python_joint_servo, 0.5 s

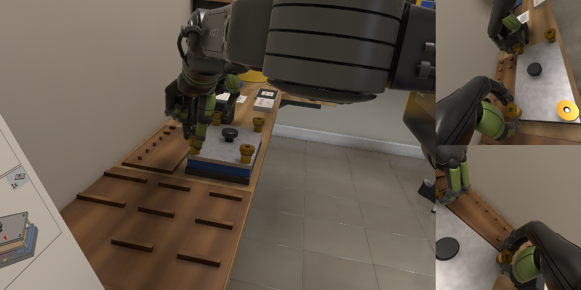R joints 92 48 -93 119 55 -73 70, 485 -146 72, 0 -1 -100, 99 12 0, 17, tips 13 28 124, 24 59 125, 4 60 125, -10 43 56, -22 42 51. L joints 96 37 -100 102 91 -46 4, 487 38 74, 0 0 -100, -47 88 0, 35, tips 15 -22 124, 24 -72 126, 6 -72 125, -10 -40 66, -21 -40 59. Torso joints 338. Base. Camera 330 717 327, 15 -92 -35, -98 -20 10
right.servo_j([1.599, 0.838, -1.632, 2.077, 0.962, -1.277, 1.227])
right.gripper.move(0.017)
right.move_thumb(0.013, 0.028, 0.124)
right.move_index(0.024, 0.059, 0.125)
right.move_middle(0.004, 0.060, 0.125)
right.move_ring(-0.010, 0.043, 0.056)
right.move_little(-0.022, 0.042, 0.051)
left.servo_j([1.684, 0.637, -1.740, 1.778, 1.597, -0.804, 0.062])
left.gripper.move(0.035)
left.move_thumb(0.015, -0.022, 0.124)
left.move_index(0.024, -0.072, 0.126)
left.move_middle(0.006, -0.072, 0.125)
left.move_ring(-0.010, -0.040, 0.066)
left.move_little(-0.021, -0.040, 0.059)
torso.move(0.338)
base.move(0.000, 0.000, 0.000)

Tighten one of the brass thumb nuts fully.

right.servo_j([1.595, 0.805, -1.626, 2.077, 0.939, -1.360, 1.344])
right.gripper.move(0.002)
right.move_thumb(0.022, 0.057, 0.113)
right.move_index(0.021, 0.045, 0.119)
right.move_middle(0.005, 0.045, 0.117)
right.move_little(-0.021, 0.042, 0.051)
left.move_thumb(0.016, -0.022, 0.124)
left.move_ring(-0.010, -0.041, 0.065)
left.move_little(-0.022, -0.040, 0.058)
